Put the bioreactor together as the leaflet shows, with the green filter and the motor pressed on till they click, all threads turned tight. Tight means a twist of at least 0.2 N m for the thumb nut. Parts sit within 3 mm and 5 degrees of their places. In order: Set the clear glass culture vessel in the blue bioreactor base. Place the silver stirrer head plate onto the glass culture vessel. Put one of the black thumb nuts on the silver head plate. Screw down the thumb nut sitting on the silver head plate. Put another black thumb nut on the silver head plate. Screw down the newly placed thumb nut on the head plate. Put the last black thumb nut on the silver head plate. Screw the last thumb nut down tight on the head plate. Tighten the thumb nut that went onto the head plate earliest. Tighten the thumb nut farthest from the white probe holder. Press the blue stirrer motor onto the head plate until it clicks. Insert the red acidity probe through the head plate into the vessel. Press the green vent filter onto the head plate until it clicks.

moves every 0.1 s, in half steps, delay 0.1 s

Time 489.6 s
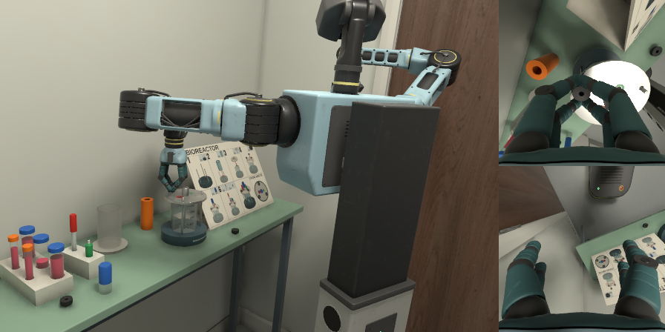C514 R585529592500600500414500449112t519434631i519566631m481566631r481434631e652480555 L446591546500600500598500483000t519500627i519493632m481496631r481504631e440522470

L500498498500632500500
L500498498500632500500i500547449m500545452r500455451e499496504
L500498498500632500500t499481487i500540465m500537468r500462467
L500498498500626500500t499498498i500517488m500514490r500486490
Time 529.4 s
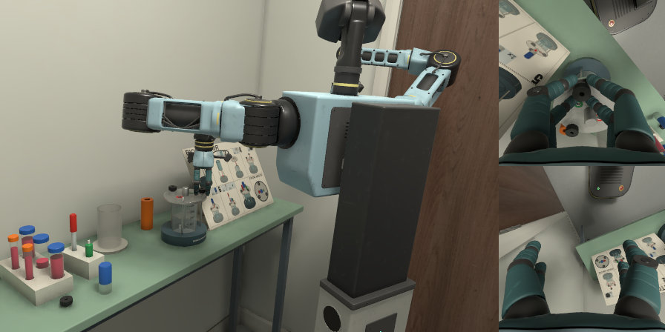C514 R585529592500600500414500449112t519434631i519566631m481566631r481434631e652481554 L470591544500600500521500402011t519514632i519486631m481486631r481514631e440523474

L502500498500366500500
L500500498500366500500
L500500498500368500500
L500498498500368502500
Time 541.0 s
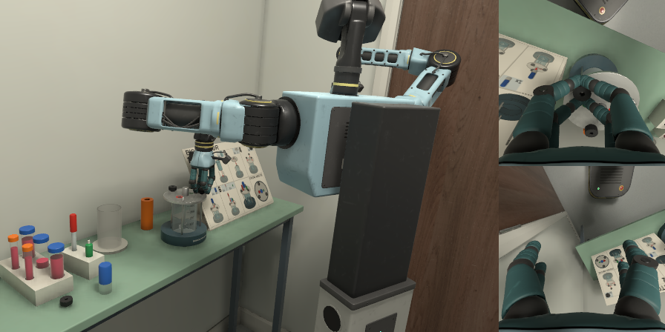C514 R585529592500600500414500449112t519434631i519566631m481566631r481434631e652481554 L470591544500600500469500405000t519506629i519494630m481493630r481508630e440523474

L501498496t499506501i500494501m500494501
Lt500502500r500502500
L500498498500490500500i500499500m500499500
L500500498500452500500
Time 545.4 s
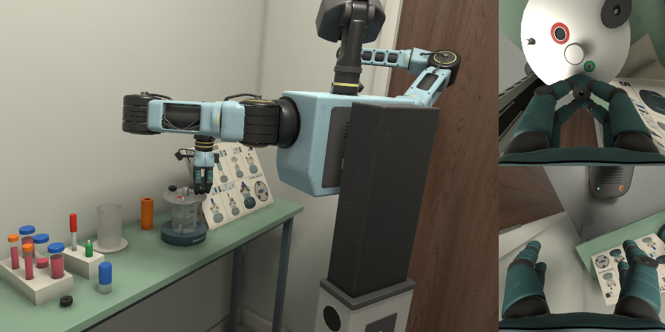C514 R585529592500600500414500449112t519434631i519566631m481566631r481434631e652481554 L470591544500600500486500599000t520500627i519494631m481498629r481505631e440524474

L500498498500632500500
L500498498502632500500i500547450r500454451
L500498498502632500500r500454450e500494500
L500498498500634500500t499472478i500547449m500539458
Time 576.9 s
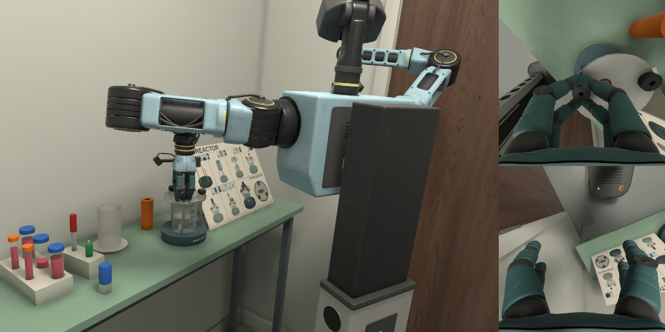C514 R585529592500600500414500449112t519434631i519566631m481566631r481434631e651480554 L458591525500600500475500597000t519502629i519493631m481496630r481505630e439519452

L498498498500632500500r500457455e501496504
L498498500500630500500
L498498500500630500500
L498498500500632500500
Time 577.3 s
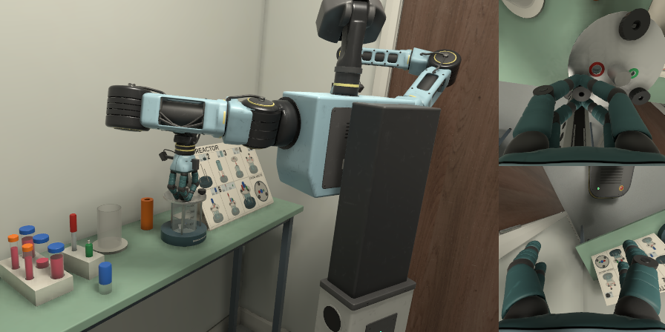C514 R585529592500600500414500449112t519434631i519566631m481566631r481434631e651481554 L458591525500600500553500585000t519502629i519494631m481496630r481505630e439519452

L498498500500632500500
L498498500502632500500e500496498
L500498500502632500500
L500498500500632500500
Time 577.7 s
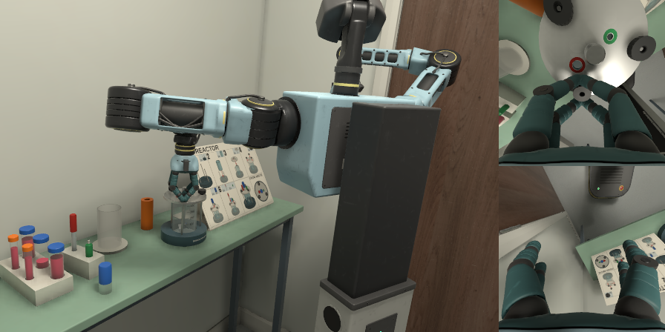C514 R585529592500600500414500449112t519434631i519566631m481566631r481434631e651480554 L458591525500600500598500518000t519502629i519494631m481496630r481505630e439519452

L500498500500632500500
L500498500500632500500
L500498500500632500500e501494504
L500498500500630500500
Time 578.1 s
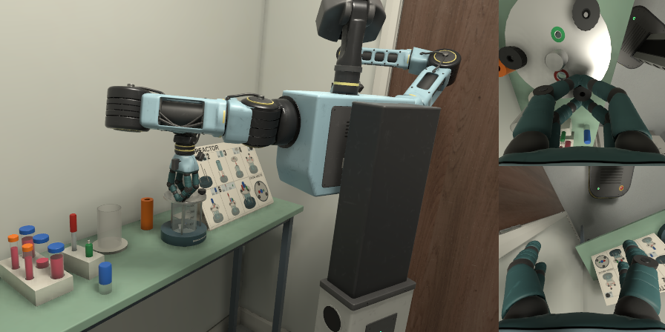C514 R585529592500600500414500449112t519434631i519566631m481566631r481434631e651480554 L458591525500600500580500440000t519502629i519494631m481496630r481505630e439519452

L500498500500630500500t500469474i500545453m500543454
L500498498500632500500t500477483i500537468m500536469r500465470
L500498498500624500500t499495496i500515490m500512491r500488492
L500498498500586500500t499510501i500496499m500492500r500507500
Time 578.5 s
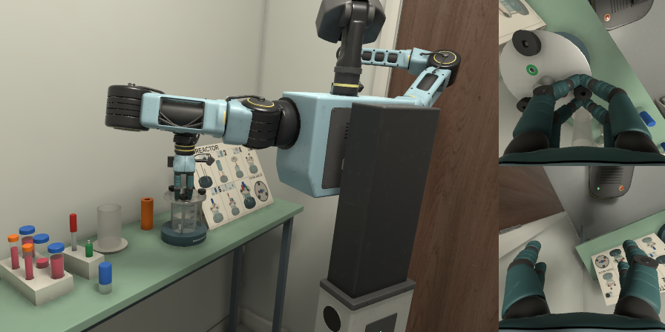C514 R585529592500600500414500449112t519434631i519566631m481566631r481434631e651481554 L458591525500600500511500401000t520502629i519493631m481497630r481504629e439519452

Lt499511502i500493501m500490502r500510502
Li500494501m500490502
Lt499506502r500507502
Lt500502501
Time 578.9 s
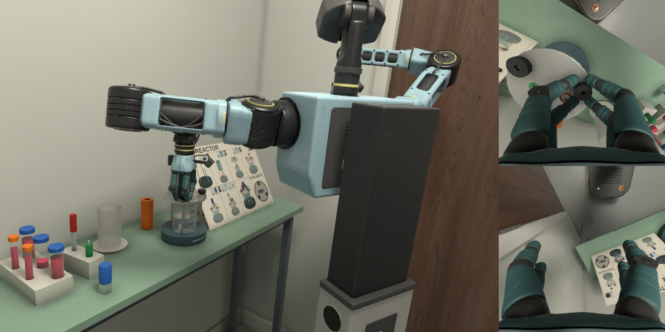C514 R585529592500600500414500449112t519434631i519566631m481566631r481434631e651481554 L457591525500600500483500401009t519513631i519488631m481488631r481512631e439519452

L500498498500492500500r500501500
L502498498500454500500t500499500e500496502
L502498498500410500500
L502500498500380500500
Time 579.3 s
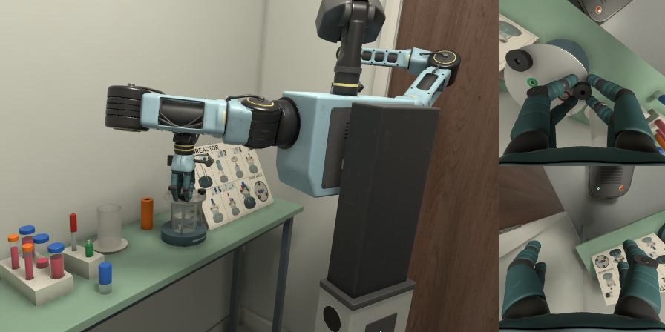C514 R585529592500600500414500449112t519434631i519566631m481566631r481434631e651481554 L457590525500600500500500400010t519514632i519487631m481486631r481514631e439519452

L500500498500370500500e501498506
L500500498500368500500
L500498498500368500500
L502498498500368500500
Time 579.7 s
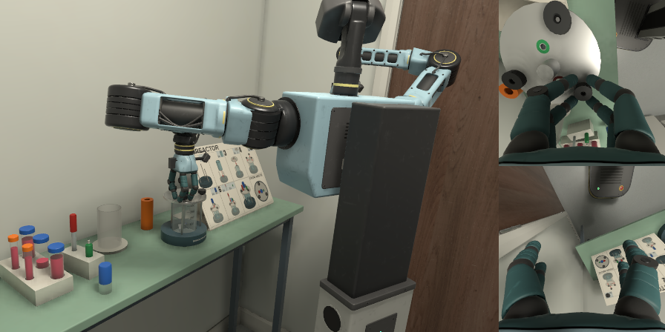C514 R585529592500600500414500449112t519434631i519566631m481566631r481434631e651481554 L457591525500600500572500431010t518513631i519487631m481486631r481514631e439519452

L502498498500368500500
L500500498500368500500e500496502
L500500498500366500500
L500500498500366500500
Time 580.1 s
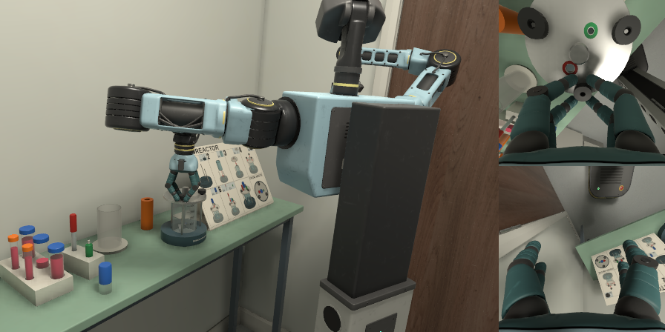C514 R585529592500600500414500449112t519434631i519566631m481566631r481434631e651481554 L457591525500600500600500507010t518513631i519487631m481486631r481514631e439519452

L502500498500368502500
L502498498500368502500
L502498498500368500500e500500500
L502498498502368500500
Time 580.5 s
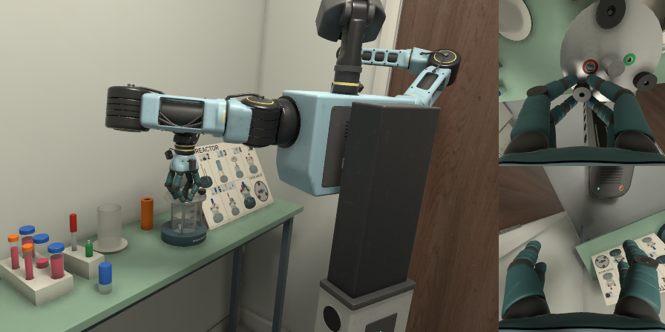C514 R585529592500600500414500449112t519434631i519566631m481566631r481434631e652480554 L457591525500600500562500579010t518513631i519487631m481486631r481514631e439519452

L500498498500368500500
L500500498500368500500e500496500
L500500498500366500500
L502500498500366500500
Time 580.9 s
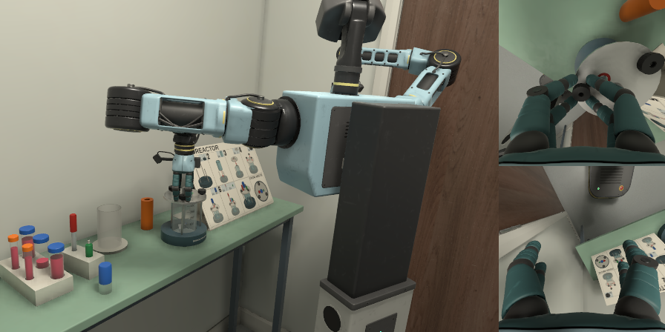C514 R585529592500600500414500449112t519434631i519566631m481566631r481434631e652480554 L457591525500600500483500599010t518513631i519487631m481486631r481514631e439519452

L502498498500368500500
L500498498500368500500
L500498498500368500500e500498500
L500500498500366500500
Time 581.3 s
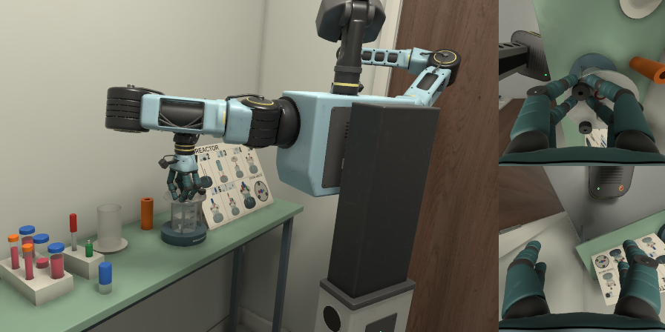C514 R585529592500600500414500449112t519434631i519566631m481566631r481434631e652480554 L457590525500600500416500553010t518513631i519487631m481486631r481514631e439520452

L502500498500366500500
L502500498500368500500
L502498498500368500500e500498502
L500498498500368500500
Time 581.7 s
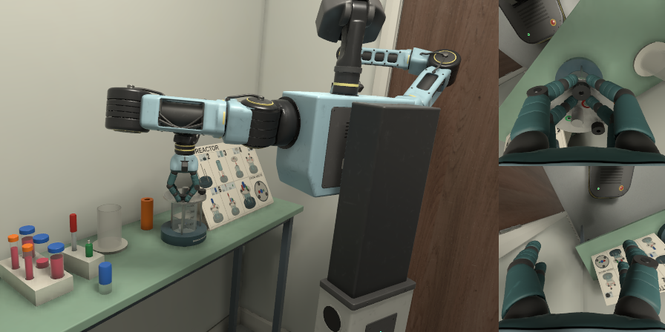C514 R585529592500600500414500449112t519434631i519566631m481566631r481434631e651481554 L458591525500600500404500473010t518513631i519487631m481486631r481514631e439520452

L500498498500382500500t500494500i500505500m500504500r500495500
L500500498500460500500
L500500498500548500500t500494499i500505500m500504500r500495500
L500500498500608500500t500495499i500505500m500504500r500495500e501494504
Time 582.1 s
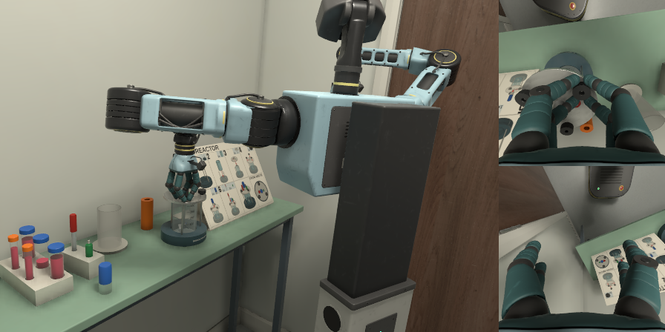C514 R585529592500600500414500449112t519434631i519566631m481566631r481434631e652480554 L457591525500600500429500429002t519509632i519490631m481489631r481510631e439520452

L500500500500628500500i500500499m500504500r500495500
L500498500500632500500m500504500
L500498500500632500500t499500500i500503499m500501500r500499499
L500498500500634500500t500487493i500525487m500521488r500478487
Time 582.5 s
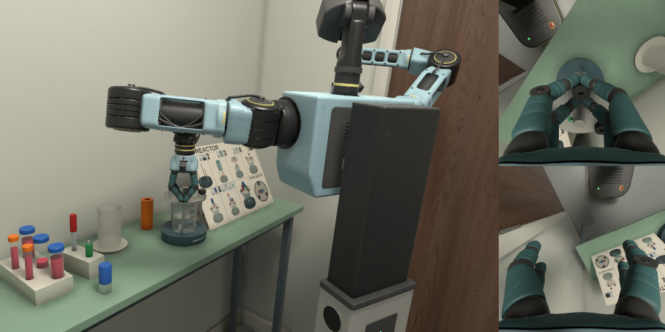C514 R585529592500600500414500449112t519434631i519566631m481566631r481434631e651481554 L457591525500600500400500500000t519504631i519489631m481492631r481507632e439519452

L502498498500634500500t500475482i500541469m500537470r500462468e500496500
L502498498500634500500t500468472i500547452m500545453r500455452
L502498498500632500500t500469474m500544455r500456454
L500498498500632500500t500472477i500545453
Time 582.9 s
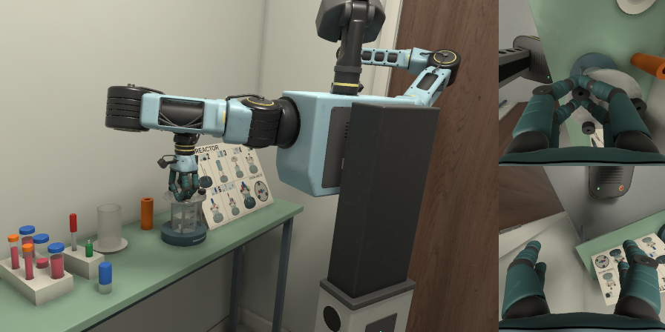C514 R585529592500600500414500449112t519434631i519566631m481566631r481434631e651480554 L457591525500600500433500575000t519500627i519494630m481495630r481504630e439519452

L500498498500632500500
L500498498500632500500e500494500
L500498498500634500500
L498498498500634500500i500547451
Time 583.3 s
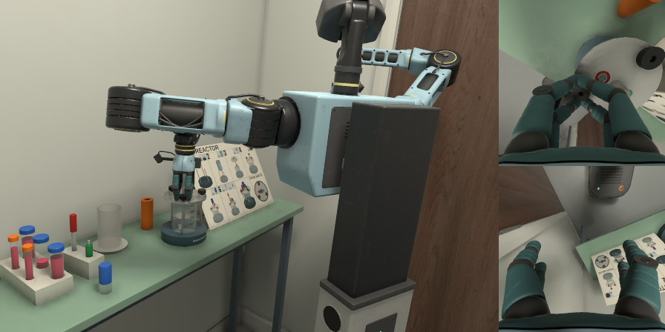C514 R585529592500600500414500449112t519434631i519566631m481566631r481434631e652480554 L458591525500600500510500599000t519499627i519493631m481495630r481504630e439519453

L498498498500632500500
L498498498502632500500
L498498498502632500500e501498496
L498498498500634500500
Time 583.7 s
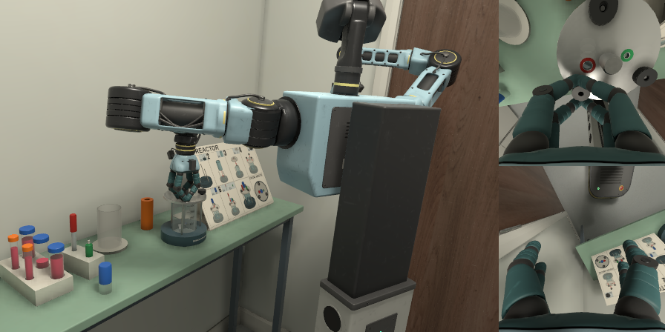C514 R585529592500600500414500449112t519434631i519566631m481566631r481434631e651480554 L458591525500600500581500559000t519499627i519492632m481495630r481504630e439519453

L496498499500634500500
L496498499500632500500e500496500
L498498500500632500500
L498498500500632500500
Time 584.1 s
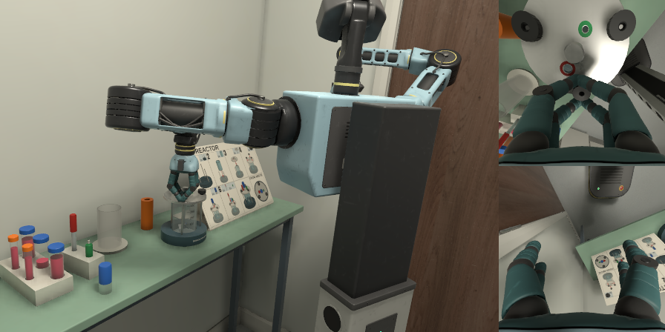C514 R585529592500600500414500449112t519434631i519566631m481566631r481434631e651480554 L458591525500600500598500480000t520499627i519492632m481495630r481504630e439519452

L498498500500632500500
L498498500500632500500e500498500
L500498500500634500500t499474479i500547452m500543456r500457455
L500498500500634500500t499481487i500540466m500535470r500465469
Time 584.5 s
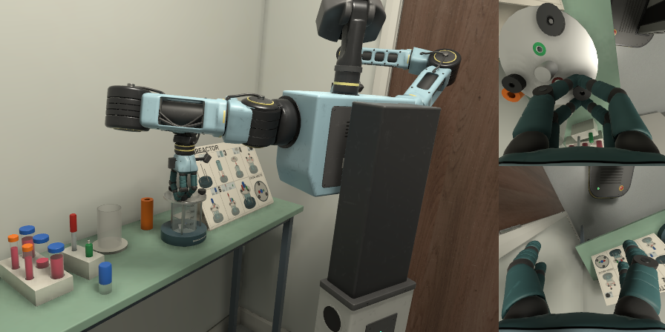C514 R585529592500600500414500449112t519434631i519566631m481566631r481434631e651480554 L457591525500600500551500414000t520499627i519492632m481495630r481504630e439519452

L500498498500626500500t499499499i500517489m500514491r500487491
L500498498500586500500t499512504i500497499m500493501r500508501
L501500496500542500500t499513504i500495500m500490502r500510502
Li500495500r500509502
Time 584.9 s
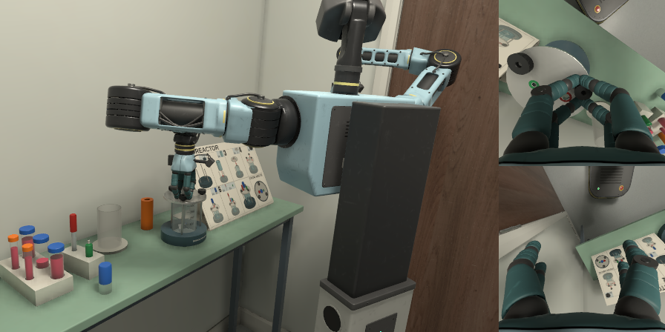C514 R585529592500600500414500449112t519434631i519566631m481566631r481434631e652480554 L458590525500600500486500401000t519505628i519491631m481493629r481506629e439519452

Lt499508502r500507501
Lr500504501
L500498498500492500500t500501500e501492506
L502498500500454500500
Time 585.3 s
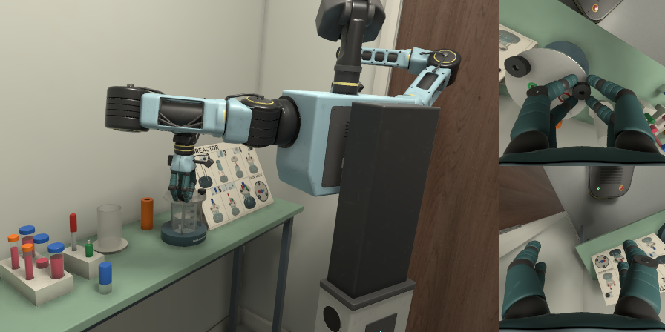C514 R585529592500600500414500449112t519434631i519566631m481566631r481434631e652480554 L457591525500600500484500401011t518514631i519487631m481487631r481513631e439519452

L502498500500410500500t500499500
L502500498500380500500
L500500498500370500500
L500500498500368500500e500496500
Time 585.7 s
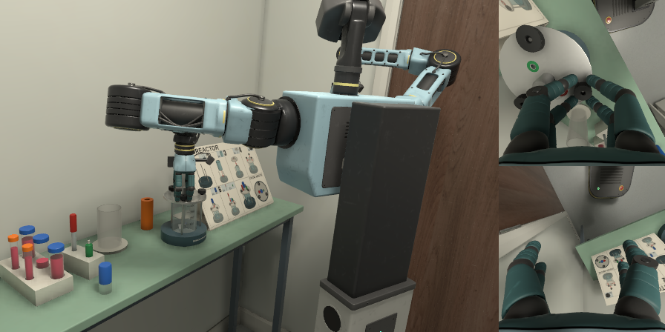C514 R585529592500600500414500449112t519434631i519566631m481566631r481434631e651480554 L458591525500600500538500407011t518514631i519486631m481486631r481514631e439519452

L500498498500368500500
L500498498500366500500
L500498498500366500500
L500500498500368502500
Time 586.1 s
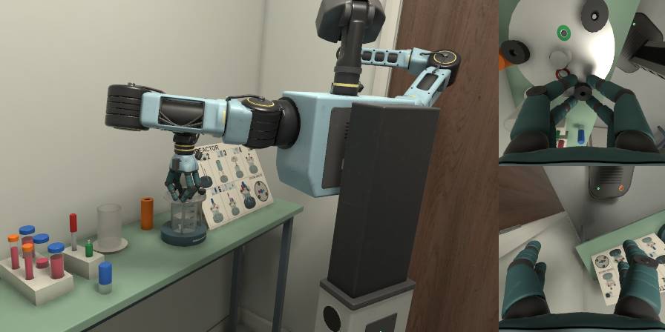C514 R585529592500600500414500449112t519434631i519566631m481566631r481434631e651481554 L457591525500600500594500466011t518513631i519486631m481486631r481514631e439519452

L502500498500368502500
L502498498500368500500e500498502
L502498498502368500500
L500498498502368500500
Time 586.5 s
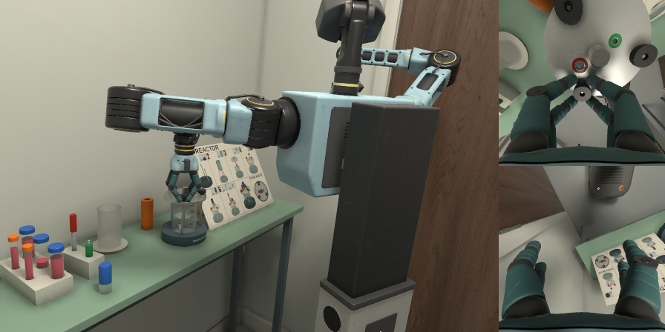C514 R585529592500600500414500449112t519434631i519566631m481566631r481434631e651481554 L457590525500600500588500547011t518513631i519486631m481486631r481514631e439519452

L502500498500368500500
L500500498500366500500e501496506
L500500498500366500500
L500498498500368500500
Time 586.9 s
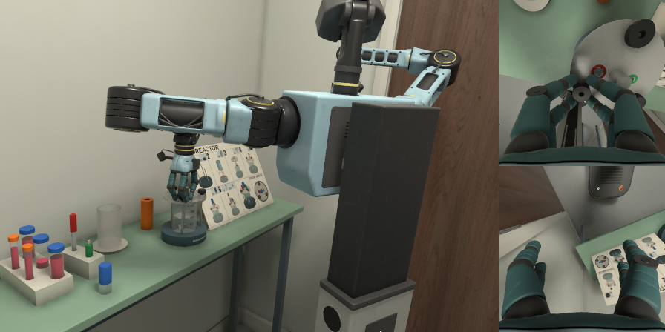C514 R585529592500600500414500449112t519434631i519566631m481566631r481434631e652480554 L457591525500600500524500597011t518513631i519486631m481486631r481514631e439519452

L502498498500368500500
L502498498500368500500
L502500498500366500500e500498502
L500500498500366500500
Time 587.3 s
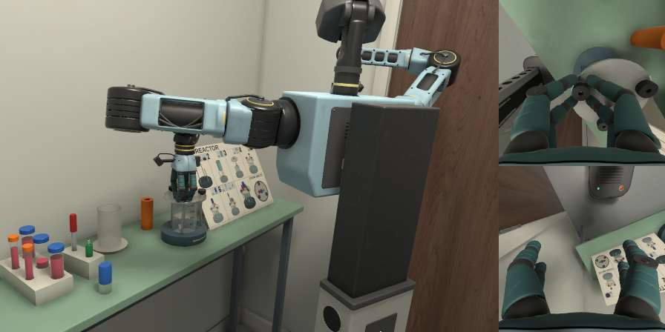C514 R585529592500600500414500449112t519434631i519566631m481566631r481434631e651481554 L457591525500600500444500583011t518513631i519486631m481486631r481514631e439519452

L500500498500368500500
L500498498500368500500
L502498498500368500500
L502498498500368500500e500498502
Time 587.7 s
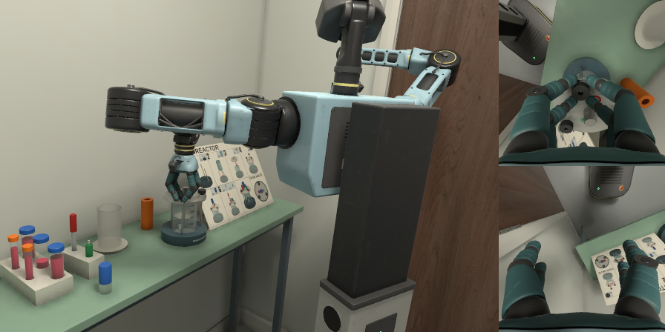C514 R585529592500600500414500449112t519434631i519566631m481566631r481434631e651481554 L457590525500600500401500514011t518513631i519486631m481486631r481514631e439520452

L502500498500368500500
L500500498500366500500
L500500498500382500500t500495500i500505500m500505500r500494500
L500498498500460500500e500498500
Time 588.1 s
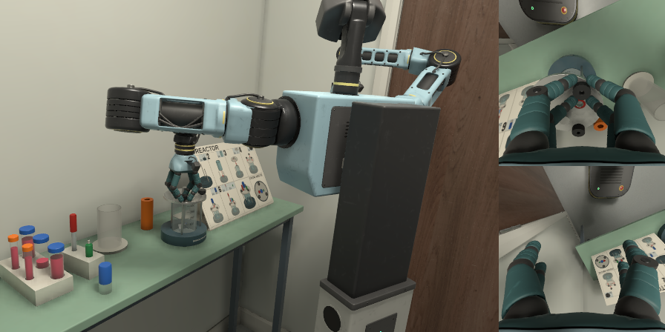C514 R585529592500600500414500449112t519434631i519566631m481566631r481434631e652480554 L457591525500600500423500437010t518513631i519487631m481487631r481514631e439520452

L500498498502548500500t500495500i500505500m500505500r500494500
L502498498502608500500t500495500m500505500r500494500
L500500498500628500500t500495500i500500499m500505500
L500500500500632500500t500493497i500512495m500511495r500488495e501496506
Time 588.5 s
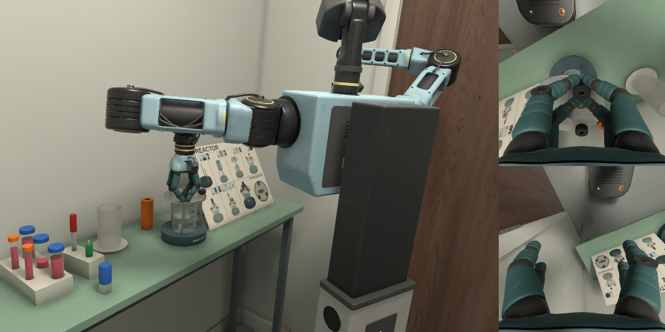C514 R585529592500600500414500449112t519434631i519566631m481566631r481434631e652480554 L458590525500600500408500460000t519507631i519491631m481492631r481507632e439520452

L500500500500632500500t500480487i500533479m500531479r500468478
L500498500500634500500t500470476i500546459m500543459r500455457
L502498500500634500500t500470474i500545454m500545452r500454450
L500498498500634502500t500471476m500543455r500456452e501494506
